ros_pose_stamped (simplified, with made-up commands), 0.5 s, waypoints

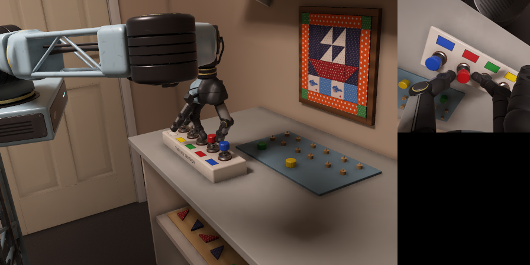R 579 86 97, 0 0 -100, -63 77 0, 35, tips 0 -31 176, 30 123 159, 0 28 178, -30 125 157. Base. Camera 351 -1066 541, 15 93 -35, 98 -19 -8
pose: {position: {x: 0.5792, y: 0.0864, z: 0.0972}, orientation: {x: -0.335, y: 0.942, z: 0.001, w: 0.001}}
gripper: {position: 0.0354}
thumb: {thumb_x: 0.0000, thumb_y: -0.0306, thumb_z: 0.1763}
index: {index_x: 0.0303, index_y: 0.1226, index_z: 0.1589}
middle: {middle_x: 0.0000, middle_y: 0.0282, middle_z: 0.1783}
ring: {ring_x: -0.0303, ring_y: 0.1246, ring_z: 0.1571}
base: {forward: 0.0000, left: 0.0000, turn_left: 0.000}

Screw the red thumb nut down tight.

pose: {position: {x: 0.5809, y: 0.0853, z: 0.0995}, orientation: {x: -0.681, y: 0.733, z: -0.002, w: 0.002}}
gripper: {position: 0.0359}
thumb: {thumb_x: 0.0000, thumb_y: -0.0313, thumb_z: 0.1762}
index: {index_x: 0.0303, index_y: 0.1256, index_z: 0.1559}
middle: {middle_x: 0.0000, middle_y: 0.0283, middle_z: 0.1782}
ring: {ring_x: -0.0303, ring_y: 0.1239, ring_z: 0.1577}
